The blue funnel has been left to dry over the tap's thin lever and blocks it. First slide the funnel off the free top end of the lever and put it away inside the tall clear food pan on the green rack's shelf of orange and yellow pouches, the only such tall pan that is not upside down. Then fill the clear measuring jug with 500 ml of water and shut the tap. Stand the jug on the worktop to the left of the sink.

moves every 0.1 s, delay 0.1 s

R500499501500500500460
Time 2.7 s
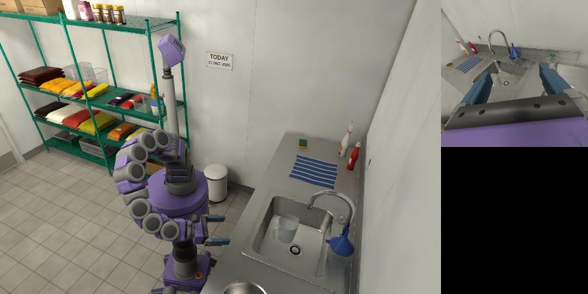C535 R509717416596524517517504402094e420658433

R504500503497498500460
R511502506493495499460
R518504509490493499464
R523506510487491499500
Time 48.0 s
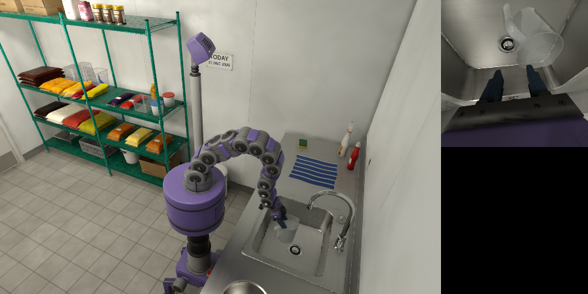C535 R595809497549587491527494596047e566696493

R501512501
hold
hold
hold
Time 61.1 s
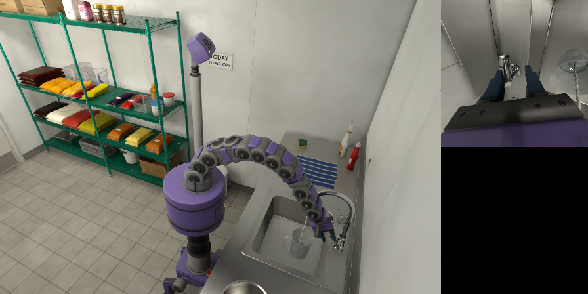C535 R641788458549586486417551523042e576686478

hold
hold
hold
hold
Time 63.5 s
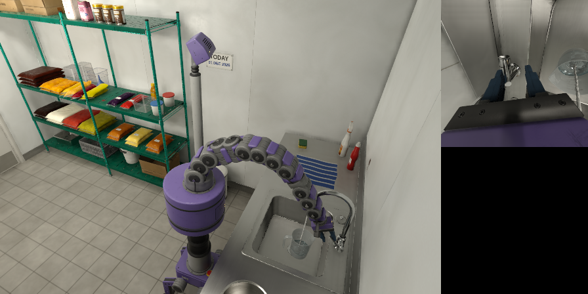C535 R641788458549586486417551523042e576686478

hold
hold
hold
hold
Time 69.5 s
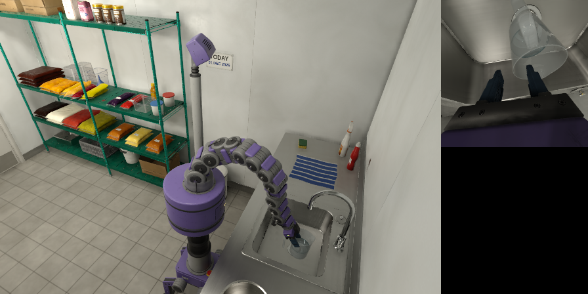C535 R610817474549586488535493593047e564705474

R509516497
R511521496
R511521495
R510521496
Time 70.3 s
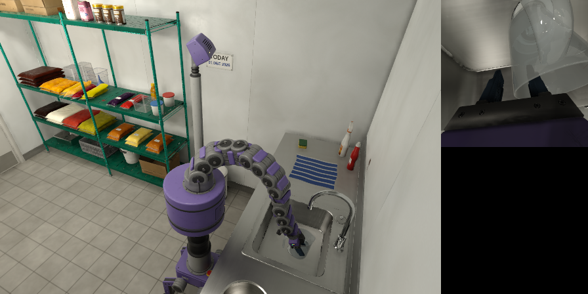C535 R619833471549586488535493593047e571720480

hold
hold
R499497500500500500460
R499498500500500500460
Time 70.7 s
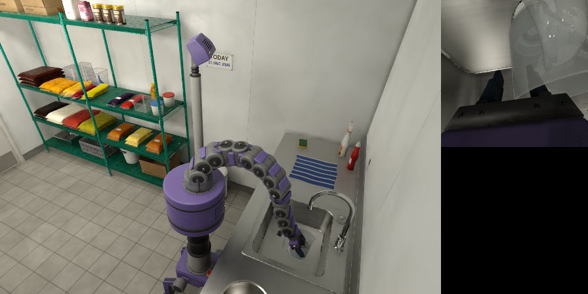C535 R619835471549586488535493593047e572722481

R499498500500500500460
R499498500500500500464
hold
hold
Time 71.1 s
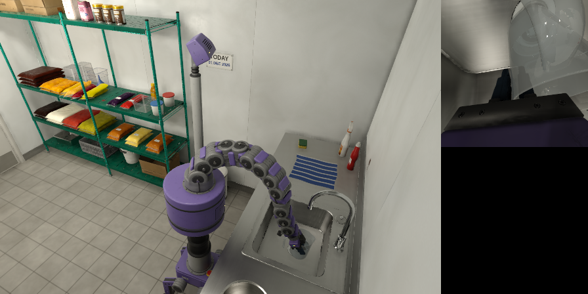C535 R619835471549586488535493593014e573722481

hold
hold
hold
hold
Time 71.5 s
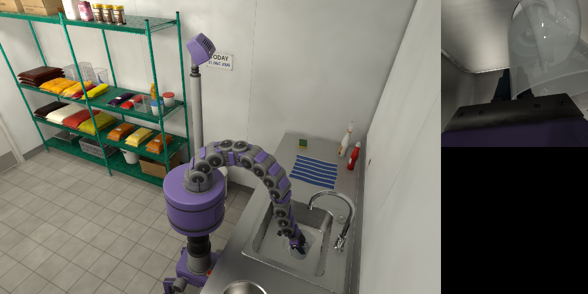C535 R619835471549586488535494593014e573722481

R496489500
R494479501
R492467505
R488461509501499499500
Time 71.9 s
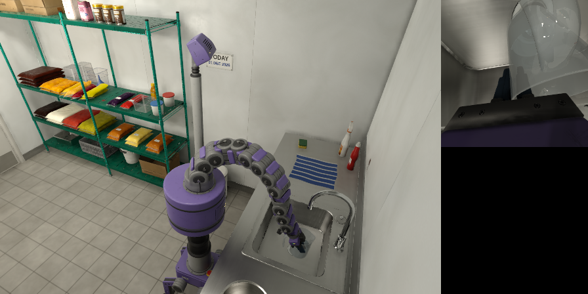C535 R618830471548587487535494594014e570719480

R487456512501498499500
R484456514501497499500
R484456513501497499500
R483457515501497499500
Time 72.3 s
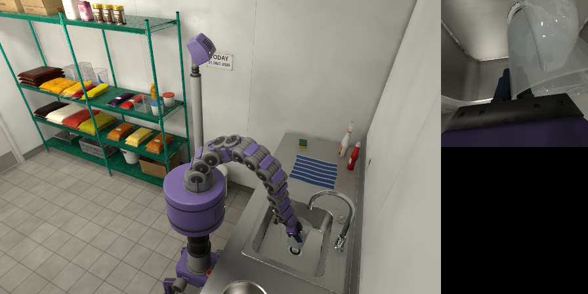C535 R612812476549586489532494595014e563703475

R483458514501497500500
R483457514501497500500
R483458513500497499500
R483459514500497499500
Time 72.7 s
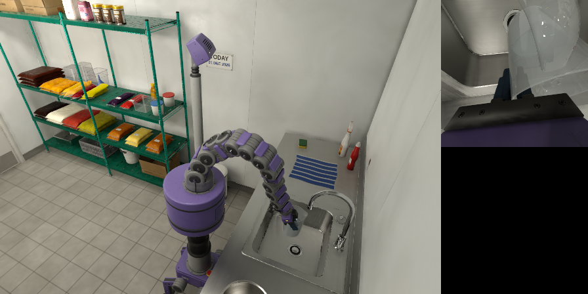C535 R605795483549587491528494596014e558686476

R487464512501498499500
R489473509501498499500
R494483504
hold
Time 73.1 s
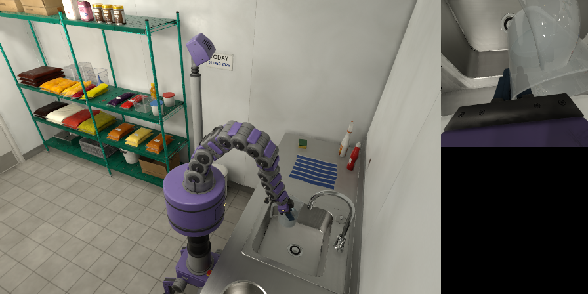C535 R599782488550586493524494597014e552672480

R499497499501500500500
hold
R499496501
R503496509502499499500
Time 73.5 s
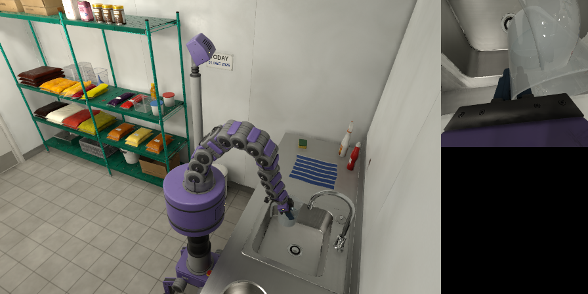C535 R599782488550586493524494597014e551671481

R508496520502497500500
R513496531501495500500
R517496540501494500500
R519496547502493500500
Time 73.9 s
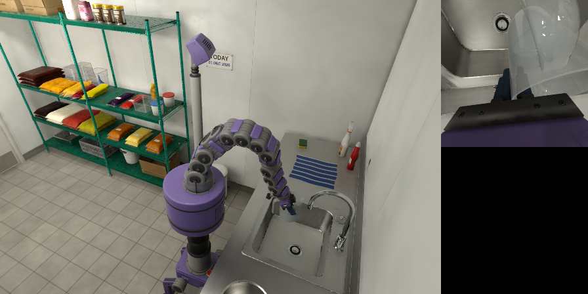C535 R604782498550586496519494598014e555671488

R520496549502492500500
R520496550501492500500
R521495549501492499500
R520494549501492499500
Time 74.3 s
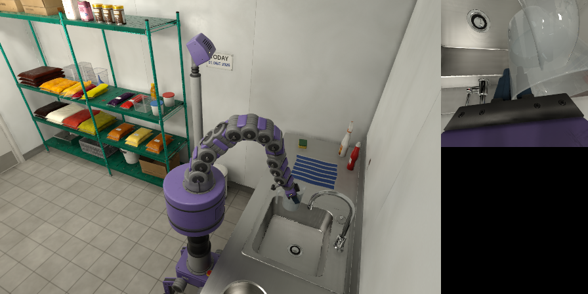C535 R614782519550587501508494599014e563670507

R520494548501492500500
R521494547502492500500
R521496548502492500500
R522495547501492499500
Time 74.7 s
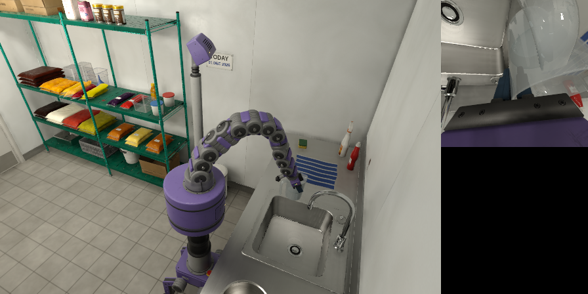C535 R623781538549587507497494600014e569671527

R521494548501492500500
R521493547502492500500
R519497545502493500500
R515507533502495499500
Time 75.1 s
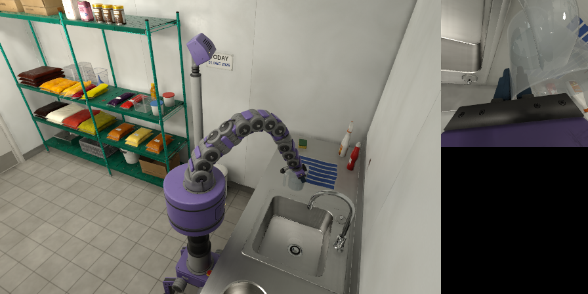C535 R634781562547587513484494599014e572674544

R507518520501496500500
R502519507
R498515500
R497509498502500500500
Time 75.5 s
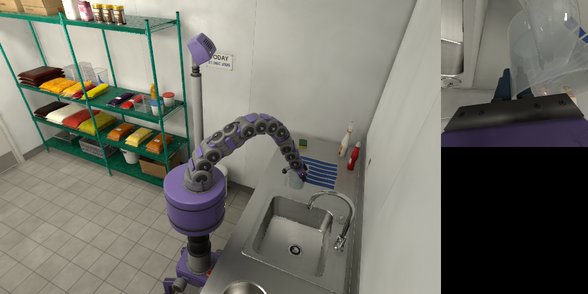C535 R638789571547587515480494598013e575683552

R497506498
R497502498
hold
R498499499
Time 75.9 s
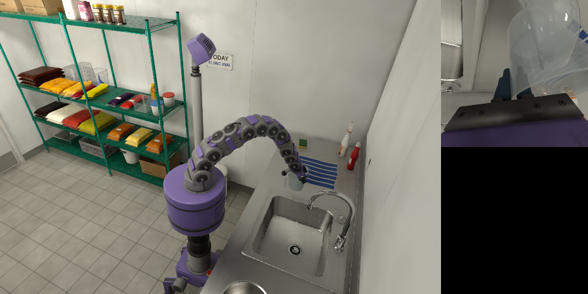C535 R637792570547587516480493598013e577686550

hold
R498497499
hold
hold
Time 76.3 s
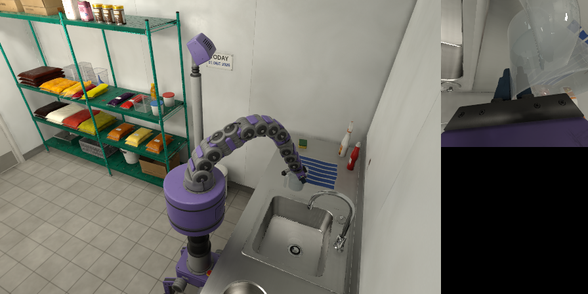C535 R637792570547587516480493598013e577686550

hold
R498497499
hold
hold
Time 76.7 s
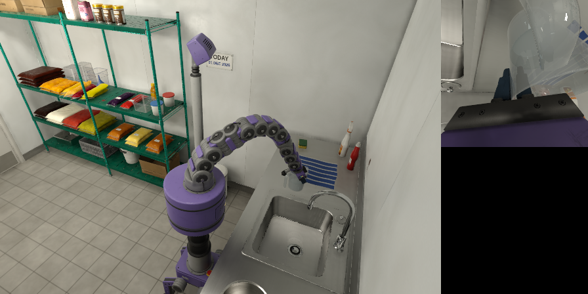C535 R637792570547587516480493598013e577686550

hold
R498497500501500500534
R498498500500500500500
hold
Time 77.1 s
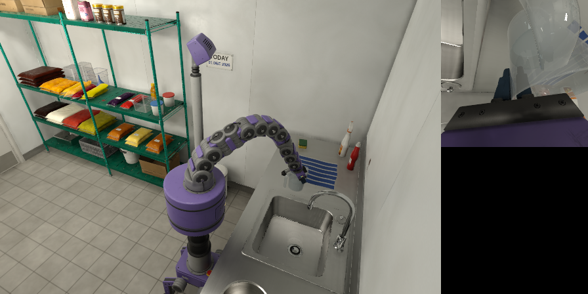C535 R637792570547587516480493598017e577686550

hold
R499499499
hold
hold
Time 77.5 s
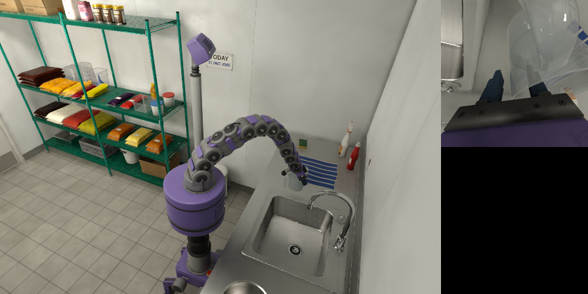C535 R637792570547587515480493598047e577686551

R497491499
R494481498
R491469496
R488460495
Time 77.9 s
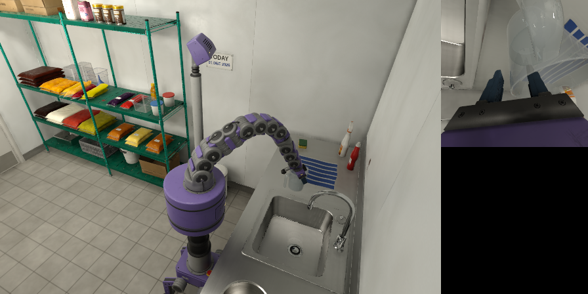C535 R636789570547587516480493598047e575683551

R481457493
R473460490
R468466488
R469470489
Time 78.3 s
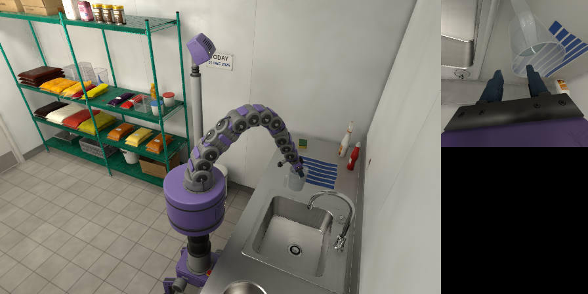C535 R627770567547587516480493598047e567667548

R471478490
R479482492
R487490494
R495494497
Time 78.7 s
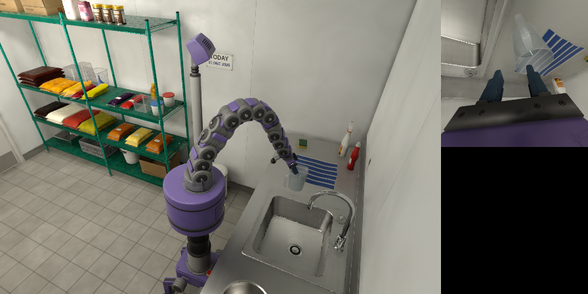C535 R616762563547587516480493598047e557656544

hold
hold
hold
hold
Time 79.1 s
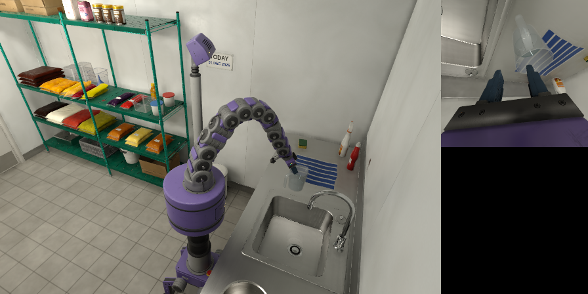C535 R615762563547587516480493598047e556655544

hold
hold
hold
hold
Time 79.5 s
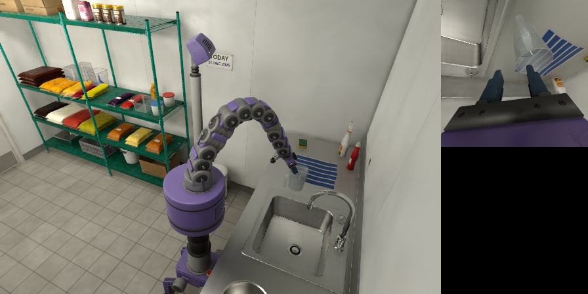C535 R615762563547587516480493598047e556655544

hold
hold
hold
hold
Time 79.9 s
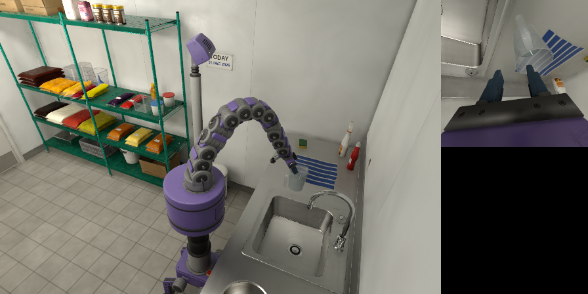C535 R615762563547587516480493598047e556655544

hold
hold
hold
hold
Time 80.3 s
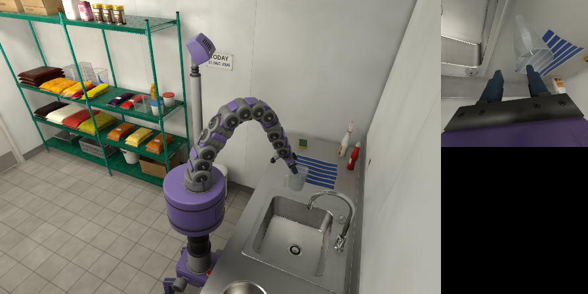C535 R615762563547587516480493598047e556655544

done
